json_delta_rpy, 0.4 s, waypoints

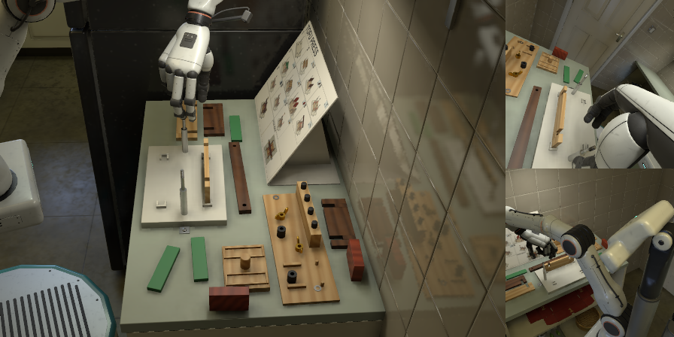R 600 -82 175, 0 -1 -100, -69 -72 0, 67, tips 21 23 177, 33 111 178, 9 111 178, -14 57 93, -30 56 84. Base. Camera 215 -1247 950, 34 71 -62, 91 -40 3

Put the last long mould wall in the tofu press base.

{"arm": {"position": {"x": 5.5, "y": 43.2, "z": 8.8}, "rotation": {"roll": -0.2, "pitch": -0.1, "yaw": 26.6}, "grip": 0.50, "thumb": {"thumb_x": 0.1, "thumb_y": 0.2, "thumb_z": 0.0}, "index": {"index_x": 0.0, "index_y": 0.1, "index_z": 0.0}, "middle": {"middle_x": 0.0, "middle_y": 0.1, "middle_z": 0.0}, "ring": {"ring_x": -0.1, "ring_y": -0.1, "ring_z": -0.1}, "little": {"little_x": 0.4, "little_y": 0.1, "little_z": 0.1}}}
